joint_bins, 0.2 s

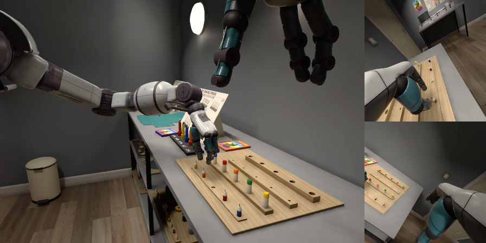R joints 42 108 -4 130 88 -61 43, 546 -408 406, 0 0 -100, 100 0 0, 119, tips 21 -14 152, 30 130 154, 6 130 155. L joints 78 40 -60 102 82 -65 -29, 685 46 91, 1 -3 -100, -20 98 -3, 14, tips 22 -34 154, 23 -83 155, 9 -54 92. Torso joints 463. Base. Camera 323 -657 415, 36 90 -23, 93 -37 -2

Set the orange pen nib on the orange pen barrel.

128 128 128 128 128 128 128 255 128 128 128 128 128 128 128 128 128 124 126 127 125 125 132 125 29 128 128 128 128 128 128 128 128 128 128 128 128 128
